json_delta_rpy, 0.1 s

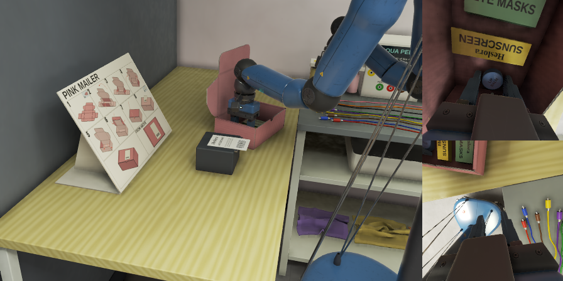R 339 -234 142, 14 17 -97, 32 -94 -12, 34. L 502 20 19, 0 0 -100, -100 1 0, 48. Base. Camera -101 1185 617, 48 -77 -43, -84 -54 3

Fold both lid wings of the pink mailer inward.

{"right": {"position": {"x": 0.0, "y": 0.0, "z": 9.1}}, "left": {"position": {"x": 0.1, "y": -0.1, "z": 8.9}}}
